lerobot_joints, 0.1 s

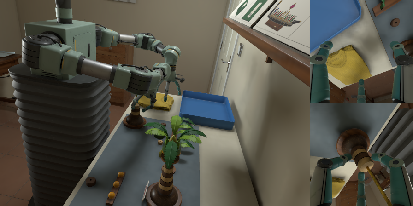R joints 79 -5 -95 79 -108 106 50, 347 120 115, -43 -1 -90, -90 -1 43, 56, tips 0 -36 147, 31 18 146, -31 18 146. L joints 79 53 -85 105 -131 107 -72, 480 293 141, 0 0 -100, 0 -100 0, 142, tips 0 82 147, 71 -41 147, -71 -41 147. Torso joints 429. Base. Camera 571 -909 648, -12 89 -43, 98 18 10
{"right_j1.pos": 79.0, "right_j2.pos": -5.4, "right_j3.pos": -94.9, "right_j4.pos": 79.2, "right_j5.pos": -108.1, "right_j6.pos": 105.8, "right_j7.pos": 49.7, "right_grip.pos": 39, "right_thumb_x.pos": 0.0, "right_thumb_y.pos": -35.6, "right_thumb_z.pos": 146.6, "right_index_x.pos": 31.5, "right_index_y.pos": 17.9, "right_index_z.pos": 146.4, "right_middle_x.pos": -31.3, "right_middle_y.pos": 18.0, "right_middle_z.pos": 146.3, "left_j1.pos": 79.3, "left_j2.pos": 53.1, "left_j3.pos": -84.9, "left_j4.pos": 105.1, "left_j5.pos": -131.3, "left_j6.pos": 107.1, "left_j7.pos": -72.2, "left_grip.pos": 100, "left_thumb_x.pos": 0.0, "left_thumb_y.pos": 82.0, "left_thumb_z.pos": 146.6, "left_index_x.pos": 71.1, "left_index_y.pos": -41.0, "left_index_z.pos": 146.5, "left_middle_x.pos": -71.1, "left_middle_y.pos": -41.0, "left_middle_z.pos": 146.5, "t1.pos": 429.4, "forward.pos": 0.0, "left.pos": 0.0, "turn_left.pos": 0.0}

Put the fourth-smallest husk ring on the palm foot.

{"right_j1.pos": 81.3, "right_j2.pos": -5.7, "right_j3.pos": -94.6, "right_j4.pos": 76.7, "right_j5.pos": -106.7, "right_j6.pos": 107.5, "right_j7.pos": 46.6, "right_grip.pos": 40, "right_thumb_x.pos": 0.0, "right_thumb_y.pos": -35.7, "right_thumb_z.pos": 146.6, "right_index_x.pos": 31.0, "right_index_y.pos": 18.1, "right_index_z.pos": 146.3, "right_middle_x.pos": -31.1, "right_middle_y.pos": 18.0, "right_middle_z.pos": 146.6, "left_j1.pos": 79.3, "left_j2.pos": 53.1, "left_j3.pos": -84.9, "left_j4.pos": 105.1, "left_j5.pos": -131.3, "left_j6.pos": 107.0, "left_j7.pos": -72.2, "left_grip.pos": 100, "left_thumb_x.pos": 0.0, "left_thumb_y.pos": 82.0, "left_thumb_z.pos": 146.6, "left_index_x.pos": 71.1, "left_index_y.pos": -41.1, "left_index_z.pos": 146.5, "left_middle_x.pos": -71.1, "left_middle_y.pos": -41.0, "left_middle_z.pos": 146.5, "t1.pos": 429.4, "forward.pos": 0.0, "left.pos": -0.1, "turn_left.pos": 0.0}
